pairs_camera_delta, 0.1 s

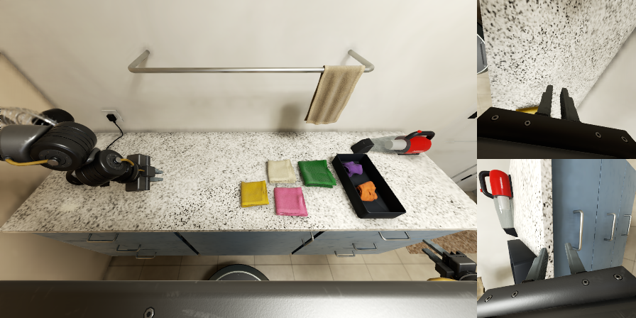R 731 340 613, 14 -27 95, 22 95 24, 34. L -295 62 588, 18 20 96, -11 -97 22, 16. Base. Head 0 50. Camera 949, 0 -64 -77

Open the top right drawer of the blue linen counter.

R: position x=+0 y=+14 z=+17 | L: position x=+0 y=+0 z=+0 rotation rx=+0.0 ry=-0.1 rz=+0.1 | base forward=+0 left=+0 turn_left=+0.0 | head pan=+0.1 tilt=+0.0
